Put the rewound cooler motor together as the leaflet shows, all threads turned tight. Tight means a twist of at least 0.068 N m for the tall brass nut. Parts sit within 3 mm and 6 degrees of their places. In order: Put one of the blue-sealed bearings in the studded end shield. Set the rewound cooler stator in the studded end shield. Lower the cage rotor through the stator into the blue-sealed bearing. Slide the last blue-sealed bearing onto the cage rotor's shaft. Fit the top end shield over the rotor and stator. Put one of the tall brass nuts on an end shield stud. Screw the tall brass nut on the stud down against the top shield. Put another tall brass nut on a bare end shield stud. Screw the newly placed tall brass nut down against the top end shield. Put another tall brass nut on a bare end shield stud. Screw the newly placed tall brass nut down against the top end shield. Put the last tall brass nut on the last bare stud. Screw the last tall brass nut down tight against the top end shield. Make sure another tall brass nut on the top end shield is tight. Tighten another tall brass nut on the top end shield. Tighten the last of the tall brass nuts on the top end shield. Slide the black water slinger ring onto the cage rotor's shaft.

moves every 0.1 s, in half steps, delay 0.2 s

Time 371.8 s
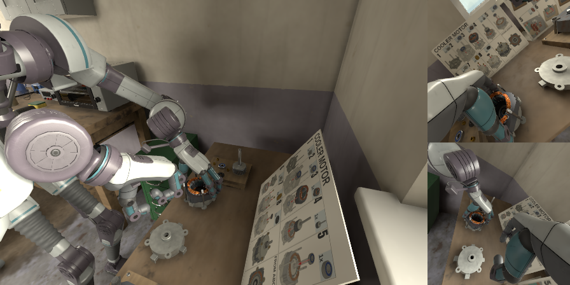C531 R464585327500600500578500562021t524529634i525587636m508554593e365558233 L480619380503600504412501547108t522505654i530376655m506377655e431590501

L500494500
hold
hold
hold
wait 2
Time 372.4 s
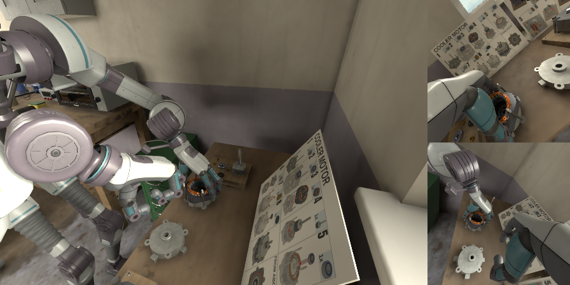C531 R464585327500600500578500562021t524529634i525587636m508554593e365558233 L480620380503600504412501547108t521505654i530377655m506377655e430590501

L498500500t501480502i498516502m501505500
Lt500495501i500504501m500501500
Lt500501500i500499500m500499500
hold
Li499500500m500499500
Lt500500501i499500500m500499500
L500500500t500502499i500498499m500496500
Lt500504499i500497499m501496500
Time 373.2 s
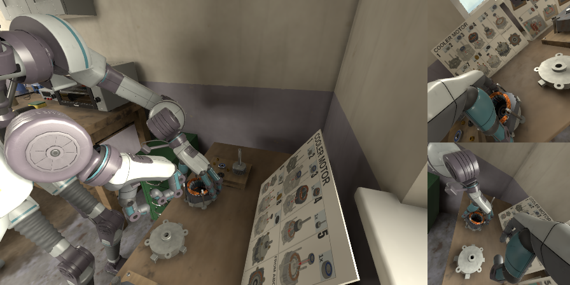C531 R464585327500600500578500562021t524529634i525587636m508554593e365558233 L480620380503600504412501547113t521508653i530374654m505375655e430590501

hold
Lm500499500
Lt500501499i500499500
Lm500499499
R500500500 Lt500502499
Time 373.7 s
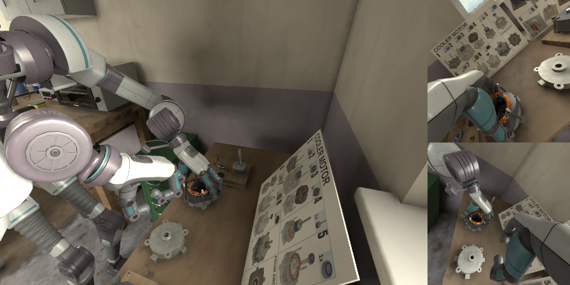C531 R464585327500600500578500562021t524529634i525587636m508554593e365558233 L480620380503600504412501547119t521512652i530371653m506371655e430590501

hold
Lm500499500
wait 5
L500494500
L500476500
